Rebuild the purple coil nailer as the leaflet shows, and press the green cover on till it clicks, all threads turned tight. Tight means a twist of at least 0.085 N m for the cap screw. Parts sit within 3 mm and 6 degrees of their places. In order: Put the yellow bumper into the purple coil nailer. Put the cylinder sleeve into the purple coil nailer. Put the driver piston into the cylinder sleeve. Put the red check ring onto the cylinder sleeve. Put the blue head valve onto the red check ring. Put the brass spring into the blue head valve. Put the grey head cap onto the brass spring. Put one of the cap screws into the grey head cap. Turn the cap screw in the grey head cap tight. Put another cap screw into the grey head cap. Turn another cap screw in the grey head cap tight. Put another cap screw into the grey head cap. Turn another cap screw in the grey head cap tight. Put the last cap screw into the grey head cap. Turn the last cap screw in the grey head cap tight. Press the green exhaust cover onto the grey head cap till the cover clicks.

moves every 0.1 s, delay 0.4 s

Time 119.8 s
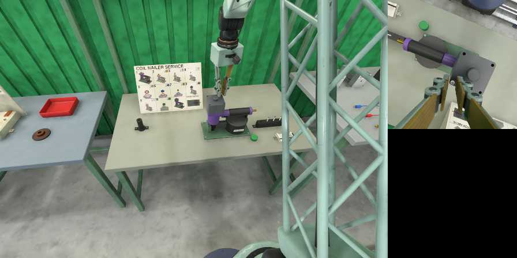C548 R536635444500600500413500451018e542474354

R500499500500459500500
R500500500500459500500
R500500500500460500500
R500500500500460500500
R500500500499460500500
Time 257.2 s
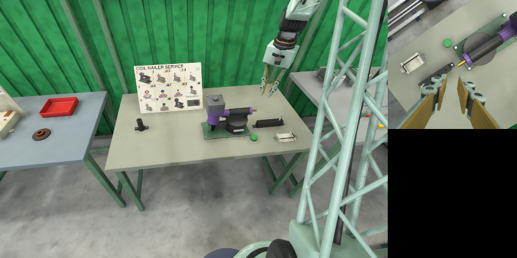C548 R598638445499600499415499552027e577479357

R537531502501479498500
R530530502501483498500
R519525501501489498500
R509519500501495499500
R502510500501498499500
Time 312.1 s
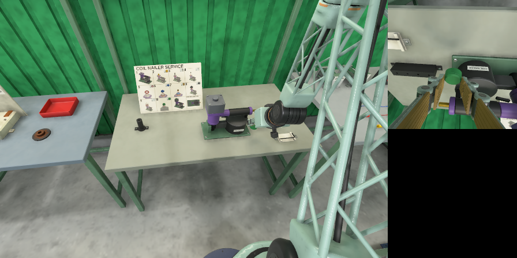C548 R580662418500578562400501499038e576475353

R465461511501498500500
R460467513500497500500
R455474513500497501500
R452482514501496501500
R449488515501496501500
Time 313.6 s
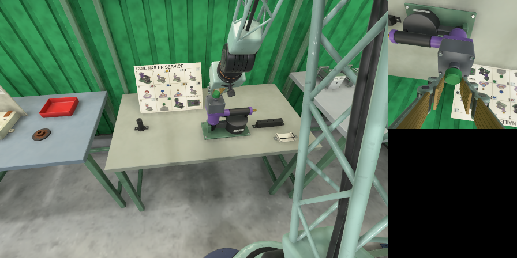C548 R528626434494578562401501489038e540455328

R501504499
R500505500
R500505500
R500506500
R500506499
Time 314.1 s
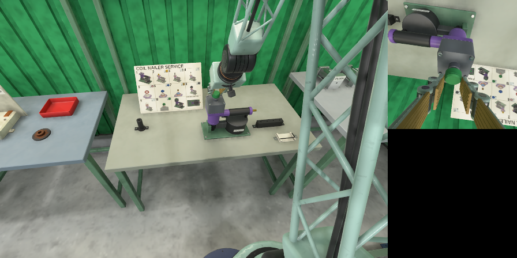C548 R528627433493578562401500489038e540455328

R500505499
R500505500
R500505500
R500505500
hold
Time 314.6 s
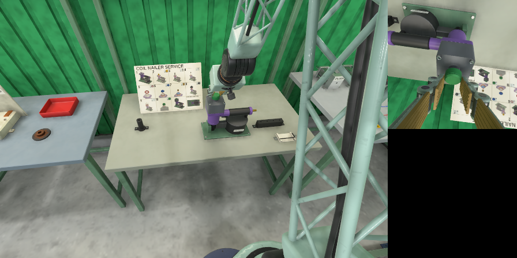C548 R528630433493578562401500489038e540457331

hold
hold
hold
R500503500
R500505500
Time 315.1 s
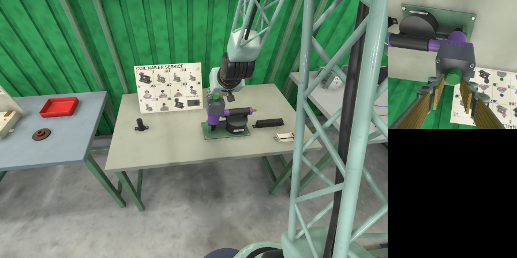C548 R528632433493578562401500489038e540458333

R500506501
R500508501
R500511501
R500512501
R500512501
R500512502498500500500
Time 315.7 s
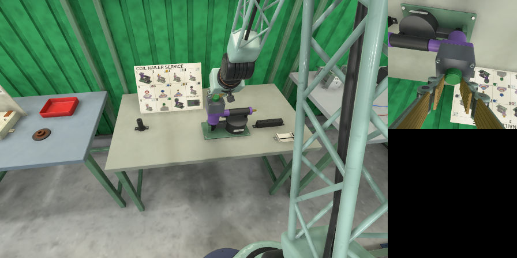C547 R528632434493578562401500489038e539458333

hold
hold
R500506501
R500502500499500500516
R501501500
hold
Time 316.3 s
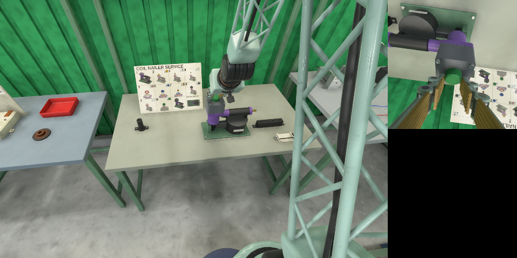C547 R528632434493577563401500489038e539459334

R500499500
hold
hold
hold
R500489500
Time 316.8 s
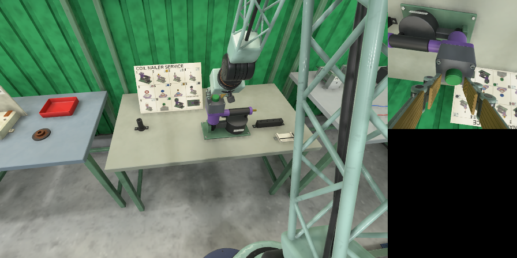C548 R528632433493578563401500489054e540458333

R500477499500500500526
R501469491
R502467484
R503466475
R503468471
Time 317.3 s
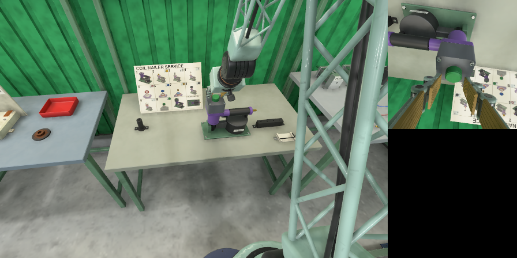C548 R528627433493578563401500489054e540456329

R502476476
R502484484
R501492493
hold
hold
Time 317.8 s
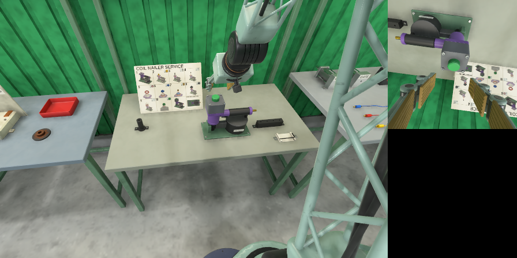C547 R529610421493577563401500489080e543445306

R500501500
hold
hold
hold
hold
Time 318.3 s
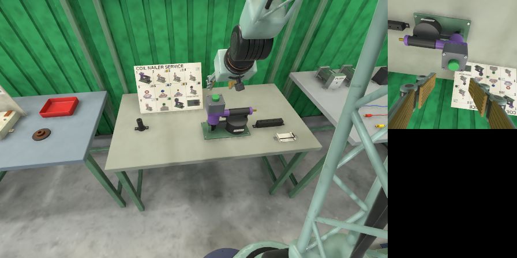C548 R530608419493578563401500489080e543443302

hold
hold
hold
hold
hold
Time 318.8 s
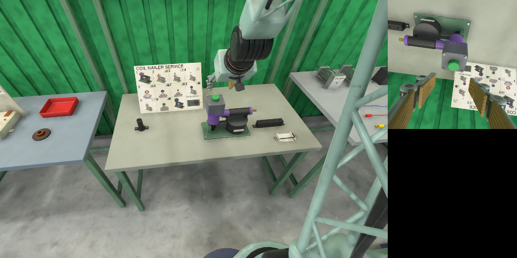C548 R530608419493578562401500489080e543443302

hold
hold
hold
hold
hold
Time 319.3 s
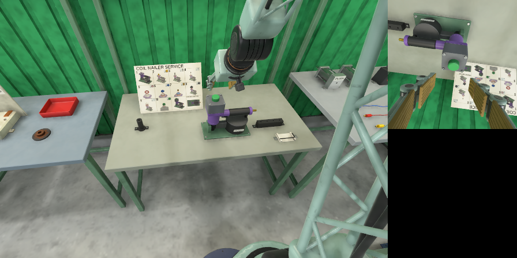C548 R530608419493578562401500489080e543443302

done
